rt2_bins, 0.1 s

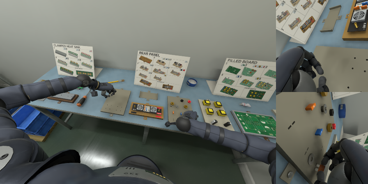R 448 -295 822, -2 -67 -74, 100 -4 1, 5, tips 18 32 107, 18 60 108, 7 43 67, -10 42 60, -22 40 55. L 501 295 893, 0 0 -100, -72 70 0, 0, tips 18 -37 106, 18 -57 108, 7 -43 74, -10 -40 66, -21 -39 59. Base. Camera 126 15 1426, 64 13 -76, 19 -98 0

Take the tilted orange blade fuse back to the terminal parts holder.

0 128 129 128 128 128 128 247 128 128 128 128 128 128 128 128 128 128 128 128 128 128 128 128 128 128 128 128 128 255 128 128 128 128 128 128 128 128 128 128 128 128 128 128 128 128 128 128
